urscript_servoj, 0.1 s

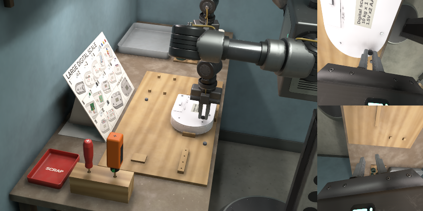R joints 120 35 -124 127 -71 7 -114, 443 -291 200, 4 -13 -99, 94 33 0, 30. L joints 97 14 -114 127 -68 -8 -71, 378 119 90, 0 0 -100, -100 2 0, 14. Torso joints 787. Base. Camera 311 1420 936, 16 -83 -53, -98 -21 5
servoj([2.0925, 0.6104, -2.1676, 2.2086, -1.2333, 0.1289, -1.9829]) # right
rq_move(185) # right
servoj([1.6968, 0.2435, -1.9954, 2.2135, -1.1791, -0.1309, -1.2398]) # left
rq_move(223) # left
set_torso([0.787])
set_base([0.000, 0.000, 0.0000])

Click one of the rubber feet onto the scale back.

servoj([1.6848, 0.2414, -2.0004, 2.2071, -1.1769, -0.1432, -1.2447]) # left
rq_move(255) # left
set_base([0.000, 0.000, 0.0002])
